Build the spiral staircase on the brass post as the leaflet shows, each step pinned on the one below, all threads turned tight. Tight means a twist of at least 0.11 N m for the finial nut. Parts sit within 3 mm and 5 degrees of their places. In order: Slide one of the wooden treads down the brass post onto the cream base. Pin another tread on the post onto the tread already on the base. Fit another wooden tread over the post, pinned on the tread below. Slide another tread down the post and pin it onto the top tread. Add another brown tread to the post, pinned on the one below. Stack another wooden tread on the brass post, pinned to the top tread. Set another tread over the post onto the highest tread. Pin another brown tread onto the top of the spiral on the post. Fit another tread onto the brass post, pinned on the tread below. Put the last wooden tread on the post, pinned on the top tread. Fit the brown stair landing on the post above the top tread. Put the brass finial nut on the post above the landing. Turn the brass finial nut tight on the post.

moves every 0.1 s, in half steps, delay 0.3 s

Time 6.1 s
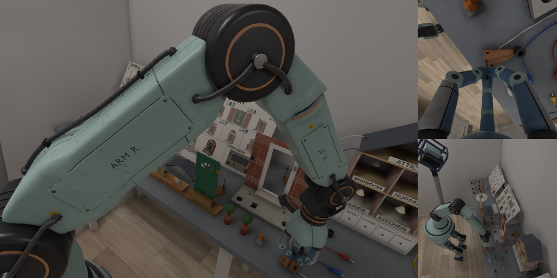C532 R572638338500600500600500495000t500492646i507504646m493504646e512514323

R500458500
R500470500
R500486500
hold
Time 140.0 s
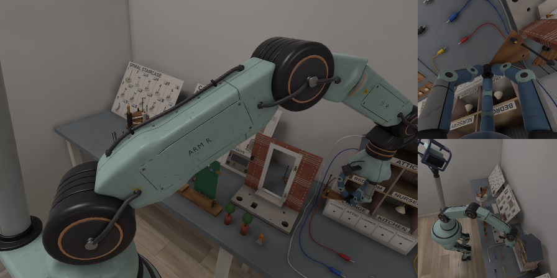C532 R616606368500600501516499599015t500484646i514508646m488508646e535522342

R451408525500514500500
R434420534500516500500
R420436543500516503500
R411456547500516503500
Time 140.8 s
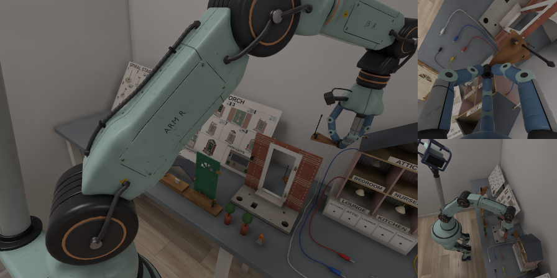C532 R592571380501600501537499593015t500484646i514508646m487507646e512502342

R402506553501518501500
R401508552501518501500
R401508552501518501500
R402508553501518501500
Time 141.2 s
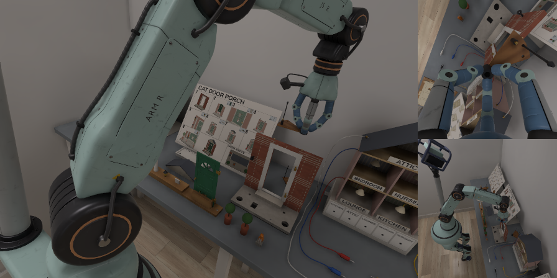C532 R571571391501600500550499587015t500484646i514508646m487507646e498495342

R402506553500518503500
R402506553500518503500
R399508553501518501500
R401506552501518501500
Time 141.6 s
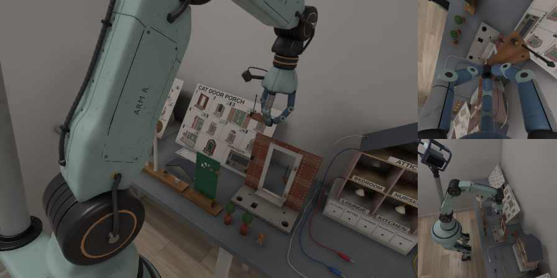C532 R549573402501600501561499579015t500484646i514508646m487507646e489491341

R401506552501518501500
R402508553501518501500
R402508553501518501500
R399508553500518503500
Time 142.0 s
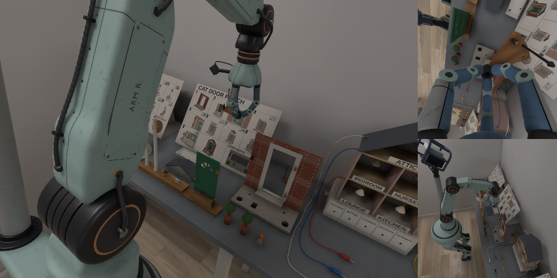C532 R527574413501600501572499570015t500484646i514508646m487507646e483490341

R401508552502518504500
R401508552503518503500
R399508553501518501500
R399508553501516501500
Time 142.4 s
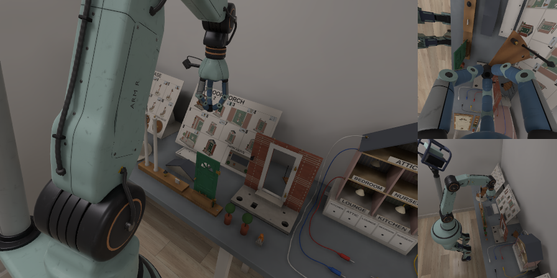C532 R505576424501600500580499559015t500484646i514508646m487507646e479490345

R402508553500516503500
R404508552500516503500
R402508553501514501500
R401508552501514501500
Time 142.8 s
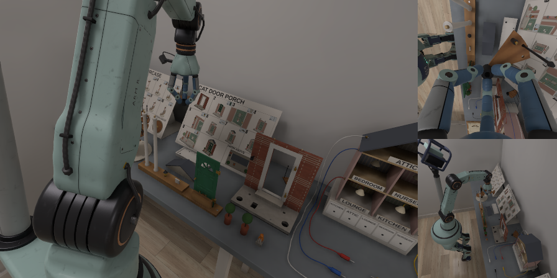C532 R484578435500600501587499548015t500484646i514508646m487507646e475493353

R401510552501514501500
R401512552501514501500
R401516552501512501500
R405520550501510501500
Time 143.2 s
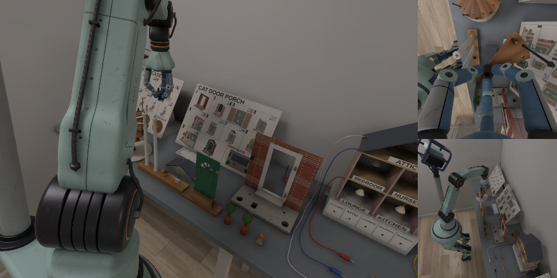C532 R462579446500600501592500538015t500484646i514508646m487507646e468498363

R411524547501510501500t500510495i488494494
R433530536501508501500
R455532524501506501500
R479520510
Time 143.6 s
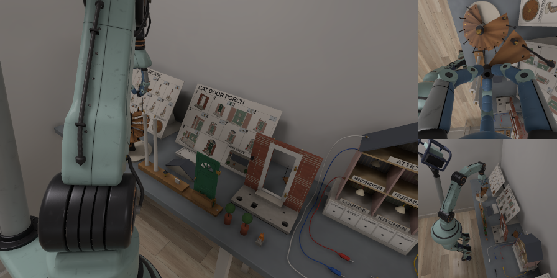C532 R441583457500600501595500530015t500484646i514508646m487507646e459507375

R494506503
R500500500501500501500
hold
hold
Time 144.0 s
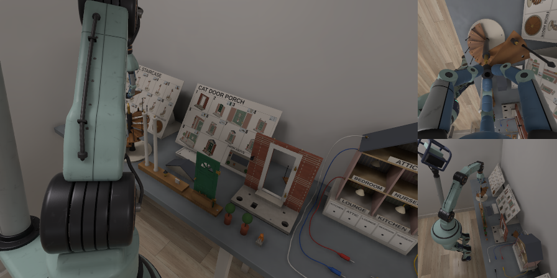C532 R432588461500600501597500526015t500484646i514508646m487507646e455511378

R501508496500498500500
R501516493500496500500
R501518496
R500518500
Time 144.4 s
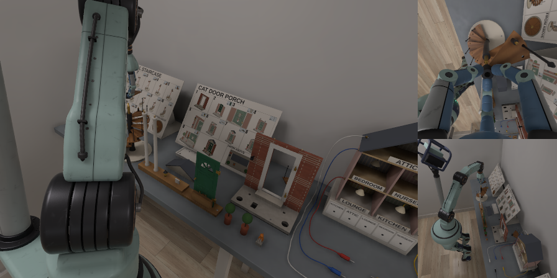C532 R432588461499600501597500526015t500484646i514508646m487507646e456511378

R500518500
R500518500
R500514500
R500512500
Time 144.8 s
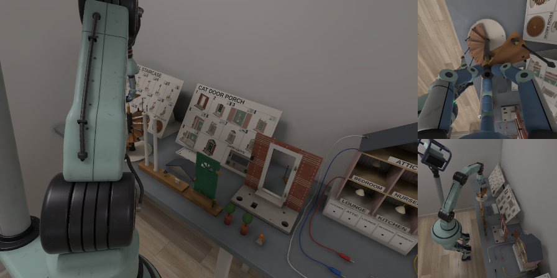C532 R433592460499600501596500528015t500484646i514508646m487507646e456511378

R500510500
R500510500
R500510500
R500510500
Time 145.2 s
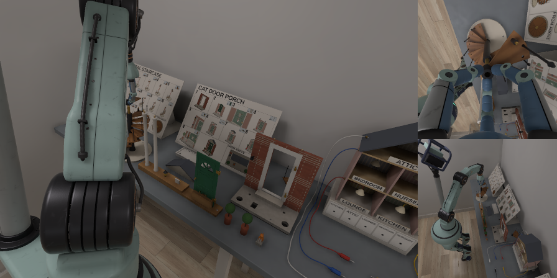C532 R433595460499600501596500528015t500484646i514508646m487507646e456511379

R500510500
R500512500
R500514500
R500516500i488493494m512493493
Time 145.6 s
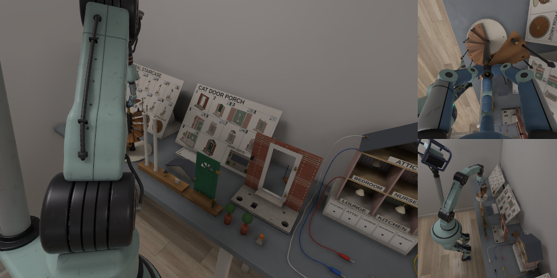C532 R433597460499600501596500528015t500484646i514508646m487507646e456512379

R500514500
R500510500
R500506500
hold
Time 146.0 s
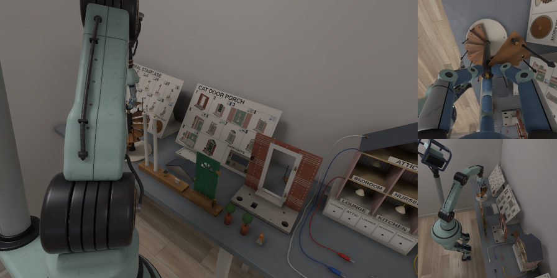C532 R433600460499600501596500528015t500484646i514508646m487508646e456513380

hold
hold
R500502500
R500504500503502500500
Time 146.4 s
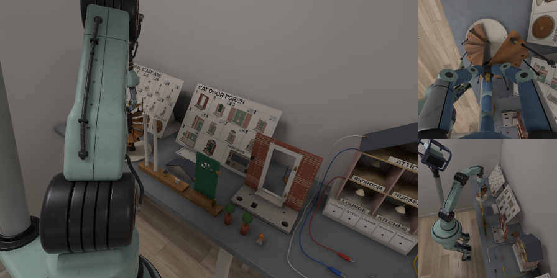C532 R433602460499600501596500528015t500484646i514508646m488508646e455513380

R500506500
R499508499500502500500
R500510500
R500508500
R500506500
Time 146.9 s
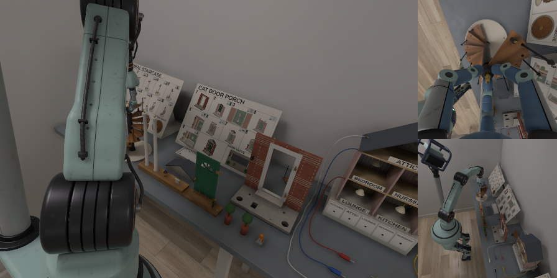C532 R432603460499600502596500526015t500484646i514508646m487508646e455513380

R500506500
R500504500497500500500
R500502500493500502500
hold
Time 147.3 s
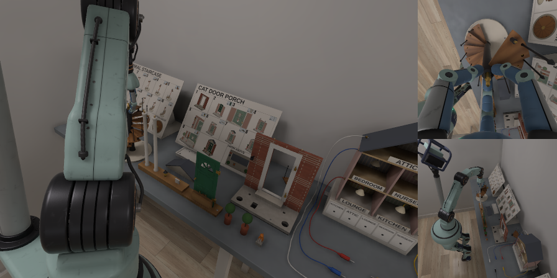C532 R432604460499600502596500526015t500484646i514508646m487508646e455513380

hold
R500500500
hold
hold
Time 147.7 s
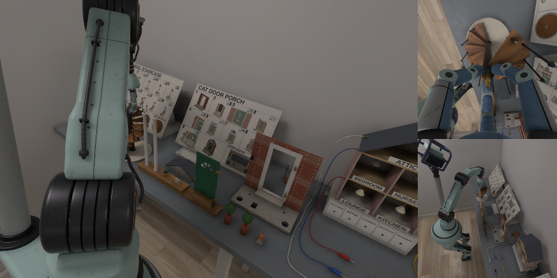C532 R432604460499600499596502526015t500484646i514508646m488508646e455515382

Rt500508496i490495495m508494495
Rt500503499i497498499m503498499
Rt500499500i501500500m499500500
Rt500497500i503501500m498502500
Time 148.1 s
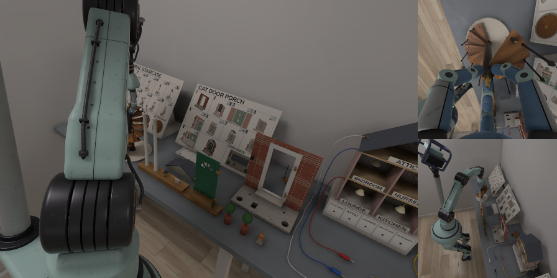C532 R432604460499600499596502526015t500484646i514508646m487508646e455515382

Rt500495500i504502500m496502500
Rt500492500i506504500m492504500
Rt500494500m494503500
Ri503502500
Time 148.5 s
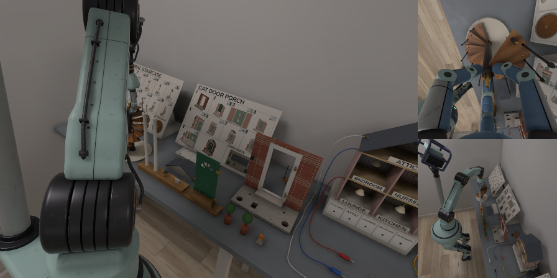C532 R432604460499600499596501526021t500481646i517509646m485509646e455515382

hold
Rt500500501
hold
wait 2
R500472500
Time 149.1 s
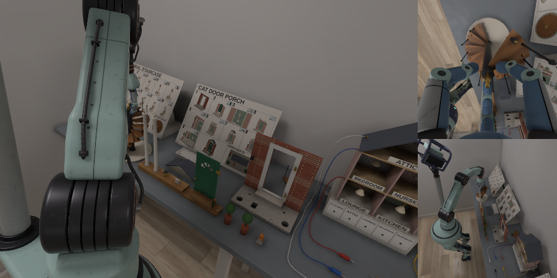C532 R432604460499600499596501526033t500475647i522512646m479512646e455515382

R506444500
R524424498
R548420496503502500500
R575434494508504500500
R596454492511504500500
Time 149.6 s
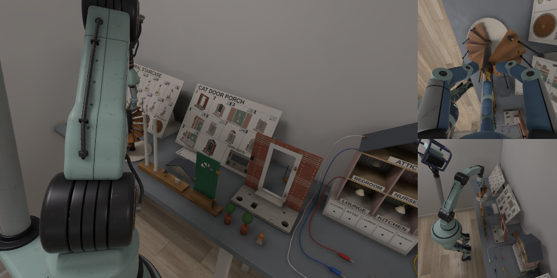C532 R433597460499600499596501526033t500475647i522512646m479512646e457512379

R604474492514502500500
R607486492520502500500
R610496489525504497500
R609502488530504495500
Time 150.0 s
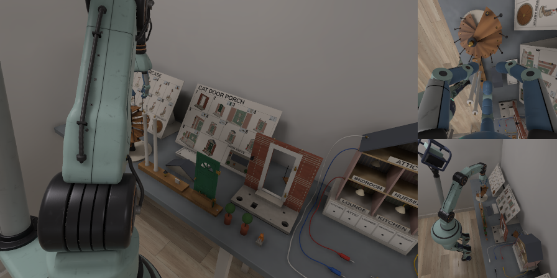C532 R451584459498600506597500524033t500476647i522512646m479512646e466504371

R606504490532504492500
R606506490535504489500
R604508486535504486500
R603508485534506485500
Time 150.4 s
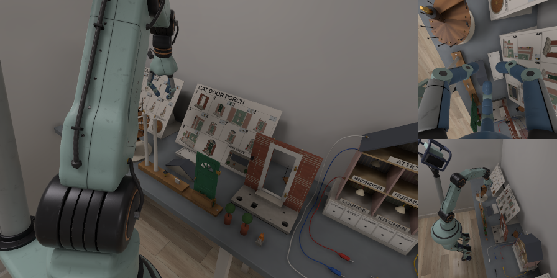C532 R471583458500597523598495522033t500476647i522512646m479512646e472497361

R603508482525506485500
R606508479517506485500
R607508478507508487500
R607508475500508489500
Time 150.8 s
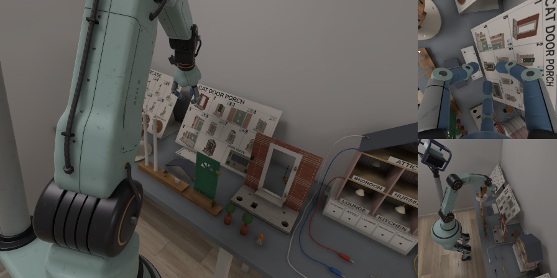C532 R497585456510587548597481514033t500476647i522512646m479512646e478492349

R607508472497508489500
R602508468496508490500
R602508465496508490500
R602506462494508492500
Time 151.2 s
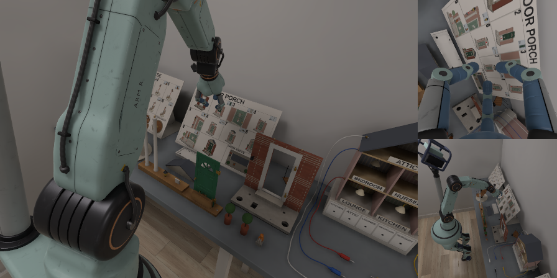C532 R520586451520584551596472509033t500476647i522512646m479512646e483492348

R602506457491506495500
R601506455487506496500
R598508455477508503500
R598508455471508511500
